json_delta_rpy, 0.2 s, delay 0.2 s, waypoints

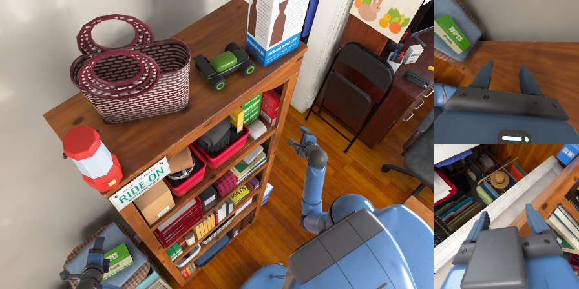R 446 -490 1281, 63 -46 -63, -33 58 -75, 80. L 621 425 1363, 65 -37 -67, 38 -60 70, 57. Camera 115 292 2627, 36 -32 -87, -68 -73 -2

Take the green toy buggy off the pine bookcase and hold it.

{"right": {"position": {"x": 8.0, "y": -34.4, "z": 85.8}, "rotation": {"roll": -11.9, "pitch": -4.0, "yaw": 9.6}}, "left": {"position": {"x": -18.1, "y": -3.6, "z": 61.2}, "rotation": {"roll": -2.6, "pitch": -8.4, "yaw": -7.3}}}
